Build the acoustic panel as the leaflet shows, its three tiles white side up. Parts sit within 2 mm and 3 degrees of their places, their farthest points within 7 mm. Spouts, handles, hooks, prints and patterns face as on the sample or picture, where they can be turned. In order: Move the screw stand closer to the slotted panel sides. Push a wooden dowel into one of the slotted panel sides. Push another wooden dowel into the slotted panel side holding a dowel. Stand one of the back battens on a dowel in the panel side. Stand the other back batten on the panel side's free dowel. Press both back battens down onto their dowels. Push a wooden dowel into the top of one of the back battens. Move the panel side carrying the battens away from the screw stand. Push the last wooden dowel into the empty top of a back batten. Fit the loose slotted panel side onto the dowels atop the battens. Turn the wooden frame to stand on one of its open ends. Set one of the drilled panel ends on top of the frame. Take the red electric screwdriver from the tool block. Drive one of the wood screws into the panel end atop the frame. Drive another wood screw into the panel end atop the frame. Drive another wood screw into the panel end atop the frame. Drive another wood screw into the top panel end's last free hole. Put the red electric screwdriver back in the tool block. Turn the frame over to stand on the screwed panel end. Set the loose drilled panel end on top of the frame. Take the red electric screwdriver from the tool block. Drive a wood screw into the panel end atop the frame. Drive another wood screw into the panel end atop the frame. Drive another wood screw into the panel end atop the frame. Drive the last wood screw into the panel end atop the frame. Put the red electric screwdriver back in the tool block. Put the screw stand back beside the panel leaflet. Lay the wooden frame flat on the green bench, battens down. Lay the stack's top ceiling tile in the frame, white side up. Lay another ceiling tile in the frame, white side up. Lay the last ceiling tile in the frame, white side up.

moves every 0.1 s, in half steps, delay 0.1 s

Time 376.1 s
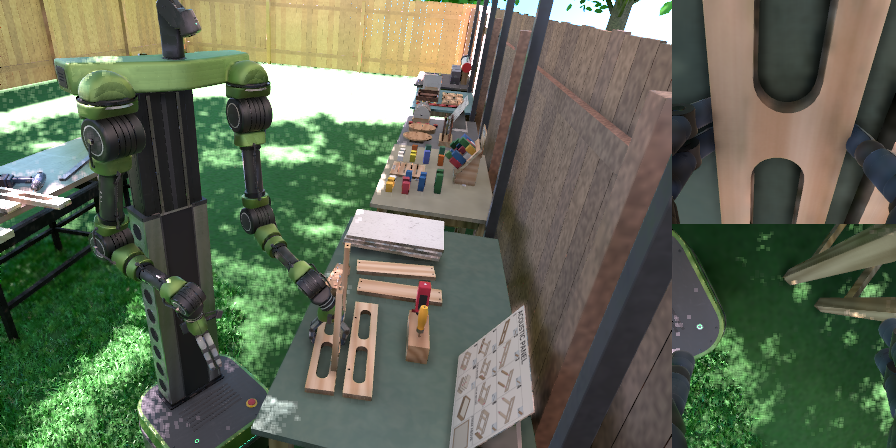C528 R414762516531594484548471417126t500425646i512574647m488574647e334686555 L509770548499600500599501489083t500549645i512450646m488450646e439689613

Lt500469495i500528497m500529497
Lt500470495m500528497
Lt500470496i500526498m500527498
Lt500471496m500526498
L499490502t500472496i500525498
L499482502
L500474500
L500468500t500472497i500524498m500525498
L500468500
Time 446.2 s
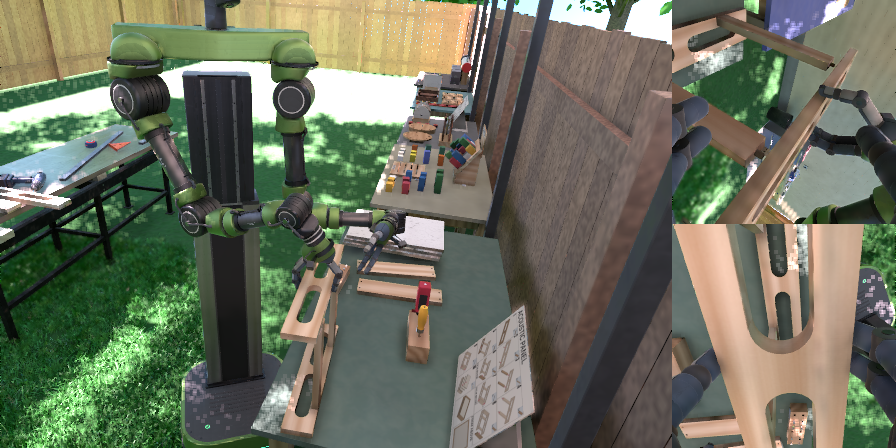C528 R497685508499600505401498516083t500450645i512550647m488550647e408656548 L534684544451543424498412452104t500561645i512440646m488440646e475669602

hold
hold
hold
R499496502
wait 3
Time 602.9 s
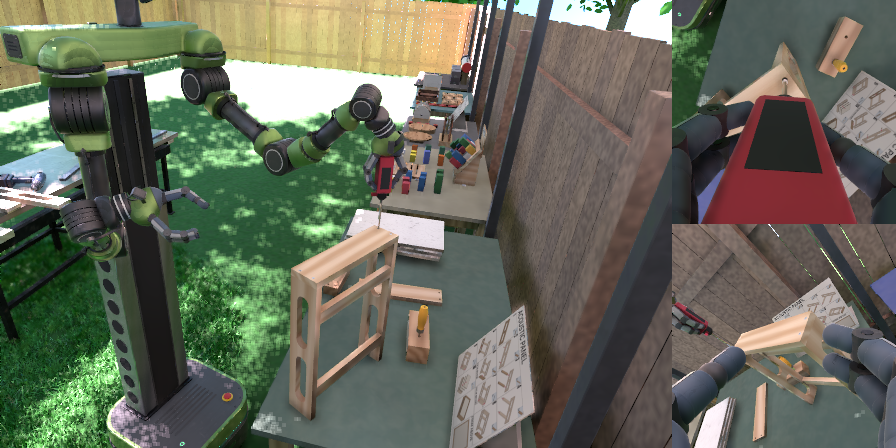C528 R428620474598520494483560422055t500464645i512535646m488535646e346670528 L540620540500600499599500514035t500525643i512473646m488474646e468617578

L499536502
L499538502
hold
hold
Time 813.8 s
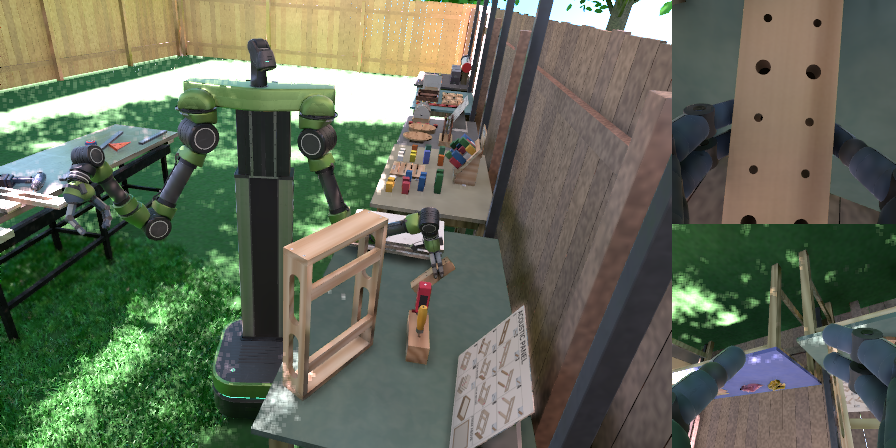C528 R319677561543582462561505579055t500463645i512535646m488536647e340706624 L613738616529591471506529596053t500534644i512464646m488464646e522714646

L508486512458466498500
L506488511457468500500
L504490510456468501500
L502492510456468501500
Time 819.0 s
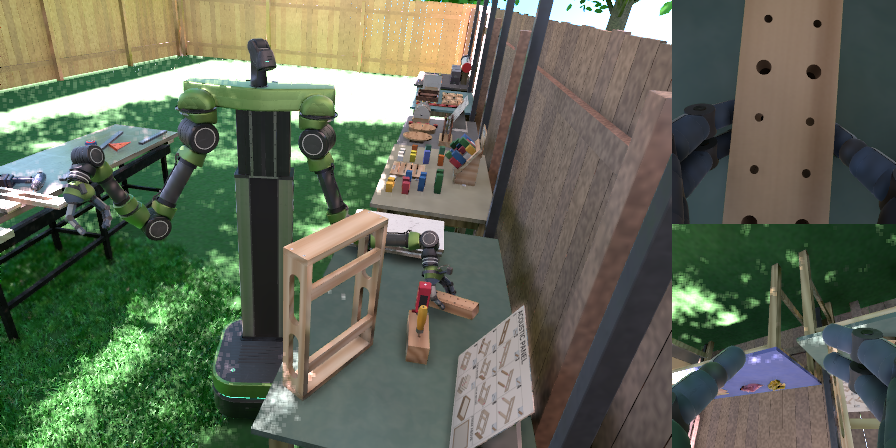C528 R319677561543582462561505579055t500463645i512535646m488536647e340706624 L620758590548582468441503419053t500535644i512464646m488464646e522715649

L512516434509462530500
L527512414507476525500
L542510394504492517500
L550506384503506508500
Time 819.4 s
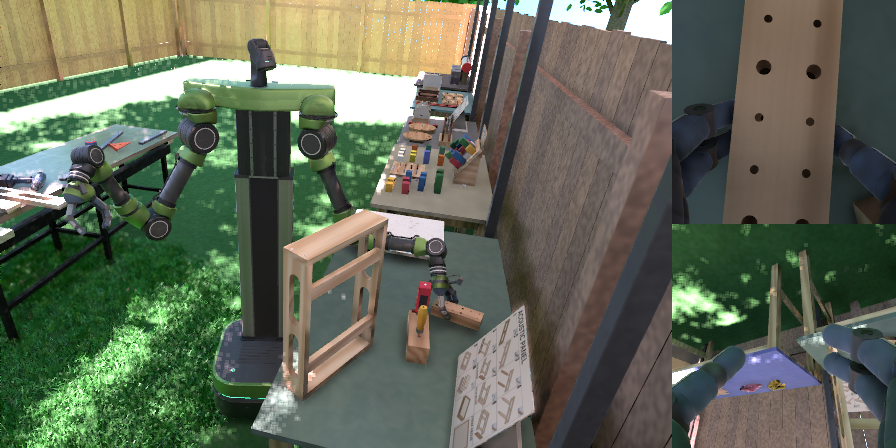C528 R319677561543582462561505579055t500463645i512535646m488536647e340706624 L624761579540589479454500411053t500535644i512464646m488464646e531710641

L549506391501514503500
L537512420
L522520453498510499500
L508518480
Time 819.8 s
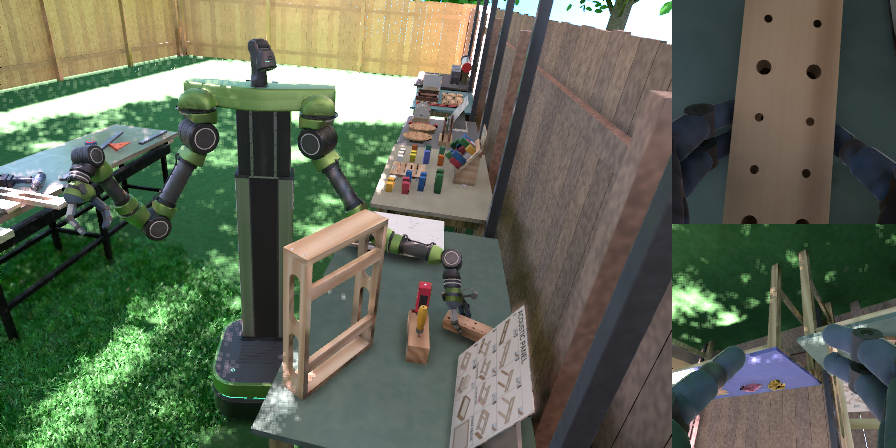C528 R319677561542582462561505579055t500463645i512535646m488536647e340706624 L631763564537590478449500414053t500535644i512464646m488464646e543699632

hold
hold
hold
hold
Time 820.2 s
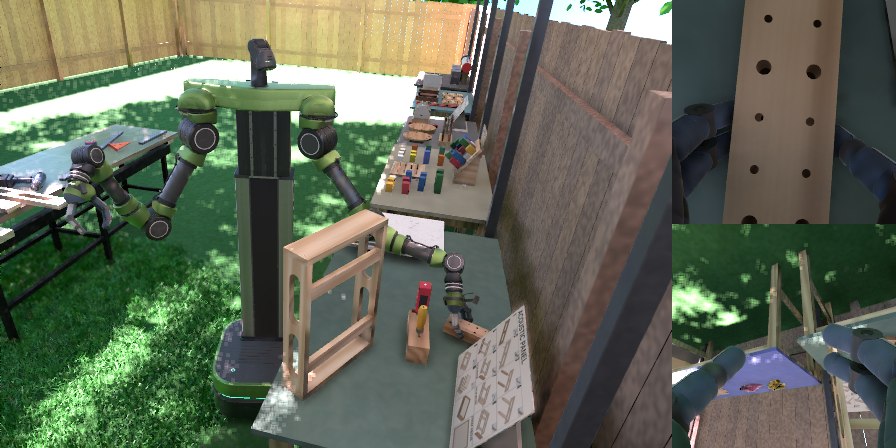C528 R319677561542582462561505579055t500463645i512535646m488536647e340706624 L631765563537590477448499415053t500535644i512464646m488464646e544698631

hold
L499502502500500496500
L499508502
L499514502499500493500
L499514502499500493500
L499510502
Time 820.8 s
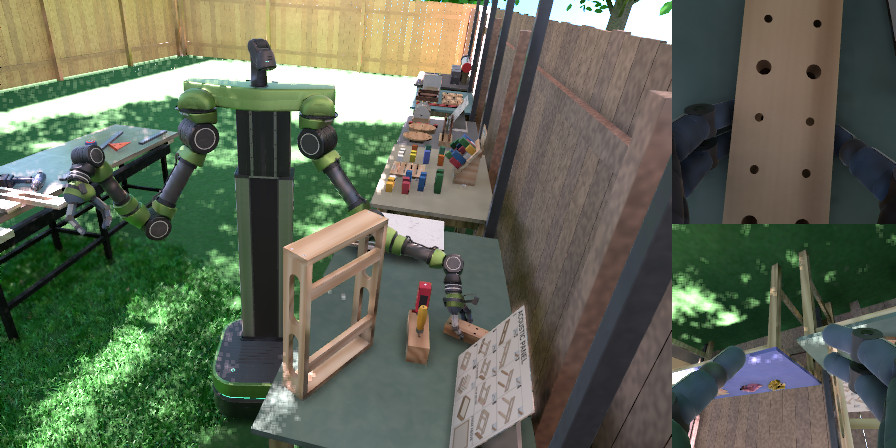C528 R319677561542582462561505579055t500463645i512535646m488536647e340706624 L631767563539589477448500415053t500535644i512464646m488464646e544699631

hold
hold
hold
L497498501t500474494i500524494m500524495
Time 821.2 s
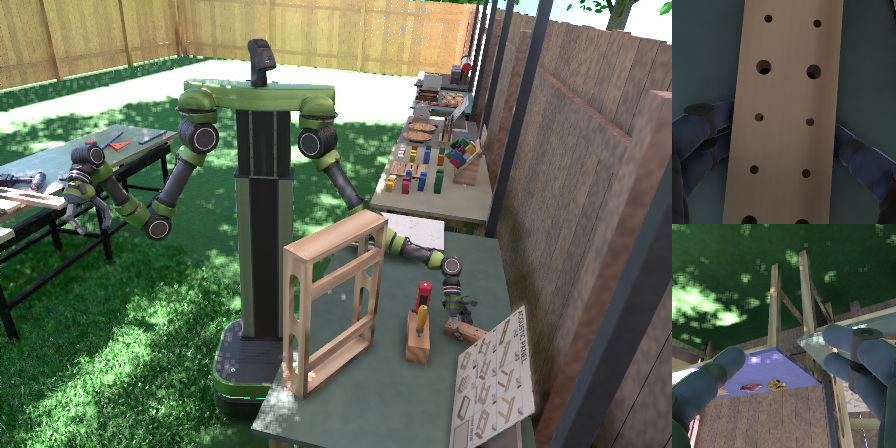C528 R319677561543582462561505579055t500463645i512535646m488536647e340706624 L631768563541588476448501415055t500536645i512464646m488464646e543699631

Lt500491499i500508499m500508499
Lt500501500i500499500m500499500
Lt500502500i500498500m500498500
Lt500503500i500497500m500497500
Lt500503500i500496500m500496500
Lt500510500i500491500m500491500
Li500493500m500493500
Li500496500
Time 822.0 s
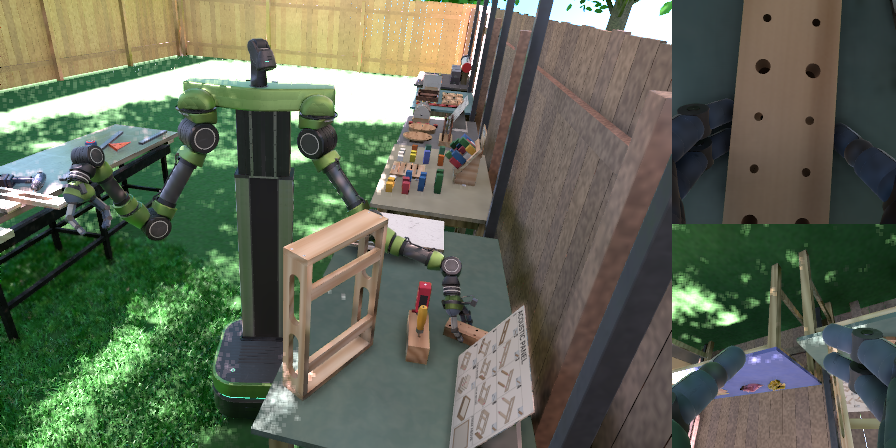C528 R319677561543582462561505579055t500463645i512535646m488536647e340706624 L631768563541588476448501415073t500545645i512455647m488455646e543699631

Lt500502501
hold
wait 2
L499478502
L499454502
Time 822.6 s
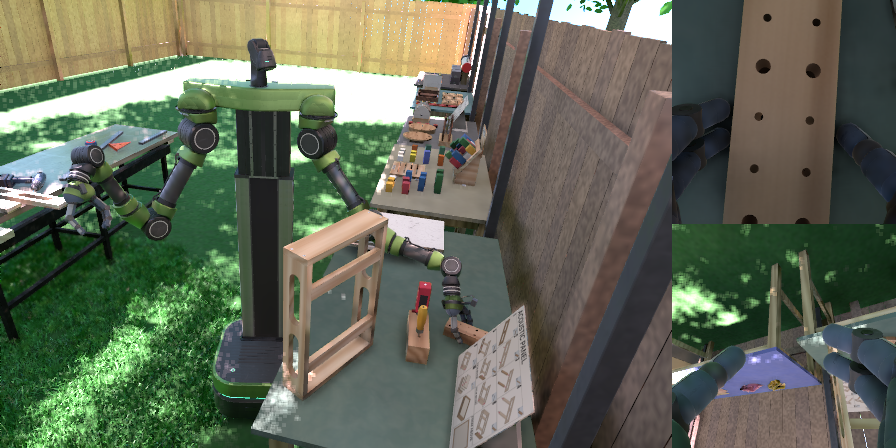C528 R319677561543582462561505579055t500463645i512535646m488536647e340706624 L631768563541588476448501415076t500547646i512454647m488454646e543699631

L499428502
L498416504
L498432504
L498458504
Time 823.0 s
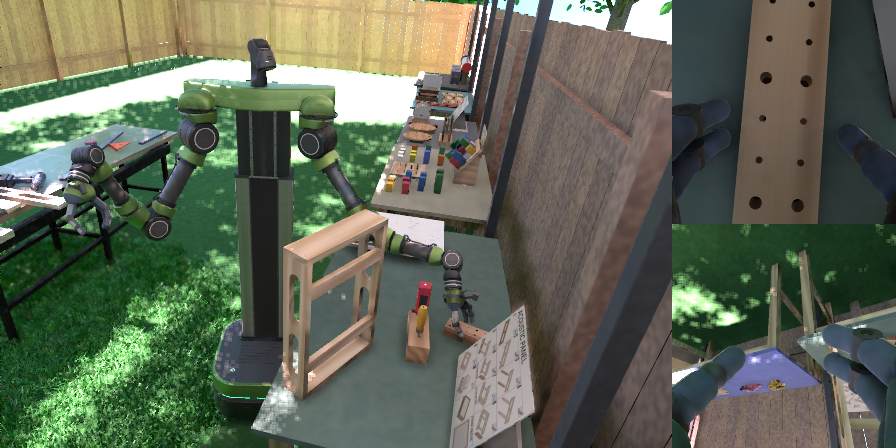C528 R319677561543582462561505579055t500463645i512535646m488536647e340706624 L631758563541588476448501415076t500547646i512454647m488454646e541701632

hold
hold
hold
hold
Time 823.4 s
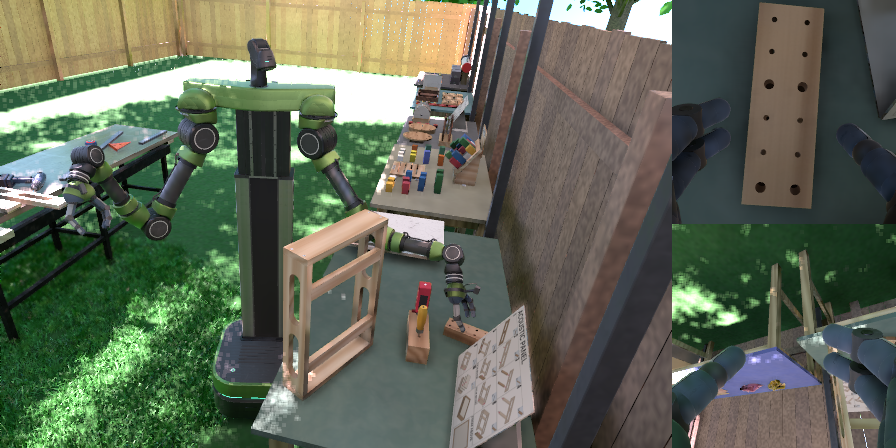C528 R319677561543582462561505579055t500463645i512535646m488536647e340706624 L631755563541588476448501415076t500547646i512454647m488454646e541701632

L480476527t500492500i500508500m500509500
L458456554497500501500t500488500i500512500m500513500
L433440578t500489500i500512500m500513500
L414434588t500493500i500507500m500507501
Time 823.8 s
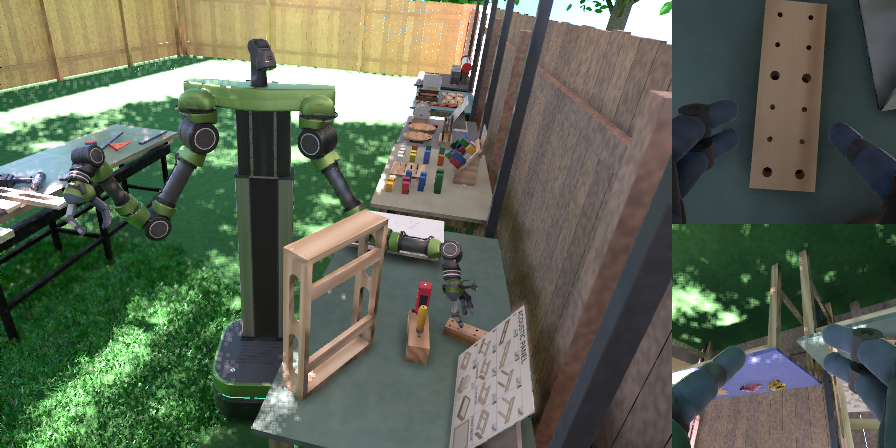C528 R319677561542582462561505579055t500463645i512535646m488536647e340706624 L627751569541588476448500415056t500537646i512464647m488465646e536705636

L399434588499500502500t500488498i500509499m500509499
L390434582t500497500i500503500m500503500
L383434575t500490498i500508499m500508499
L381434568t500477492i500519495m500519495
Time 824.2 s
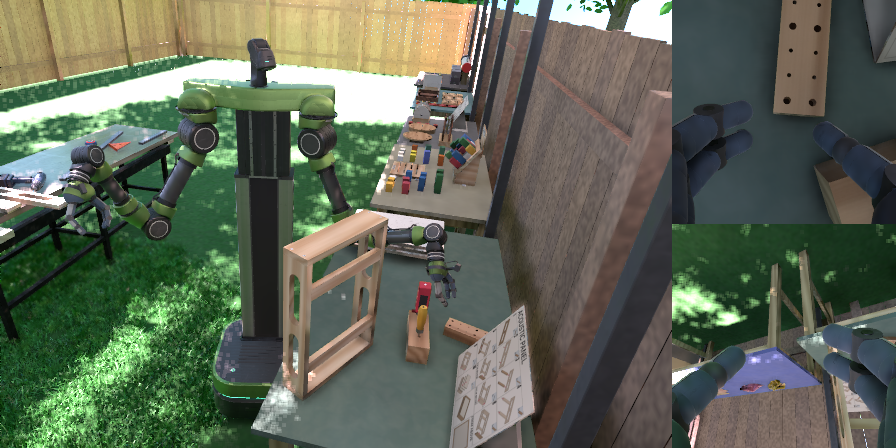C528 R319677561543582462561505579055t500463645i512535646m488536647e340706624 L611741581540588475448500415041t500529645i512471646m488471646e522714644

L385434559502500501500t500501500i500501500m500500501
L391438550503500499500t500508502
L409446538
L430458527503500499500i500495501
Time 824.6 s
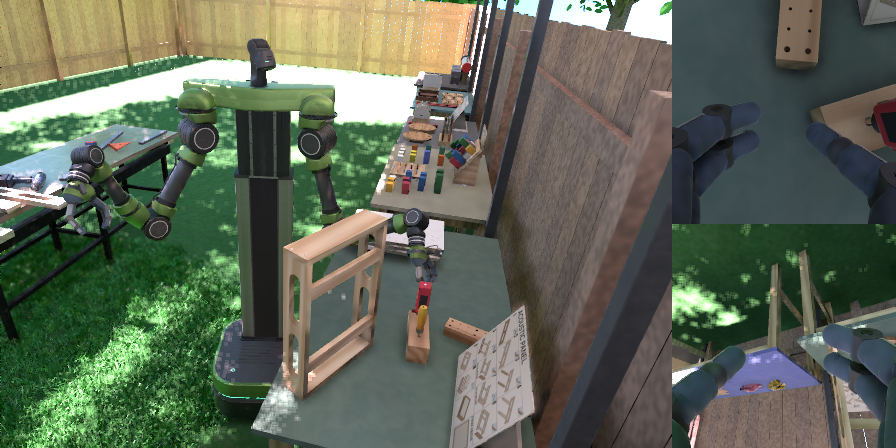C528 R319677561543582462561505579055t500463645i512535646m488536647e340706624 L595731589541588476448501414038t500528645i512473646m488473647e510718650

L456474517m500498500
hold
hold
hold
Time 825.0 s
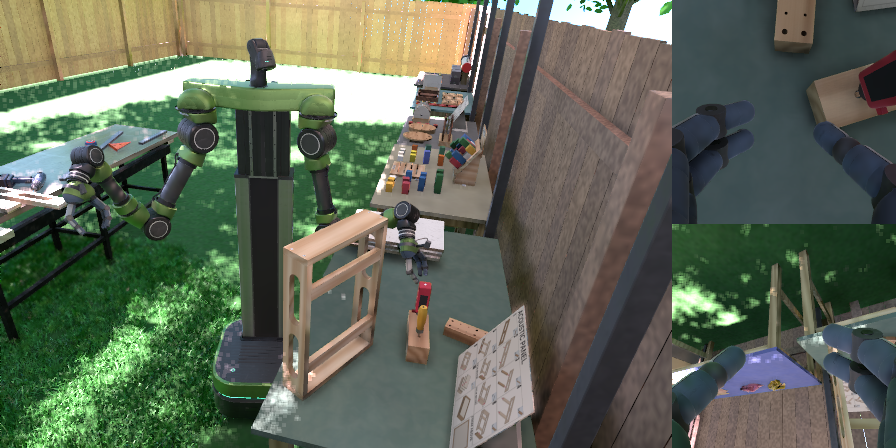C528 R319677561543582462561505579055t500463645i512535646m488536647e340706624 L589728591541588477448501414042t500530645i512471646m488471647e507719651

hold
hold
B500499505
B500498514
B500496525
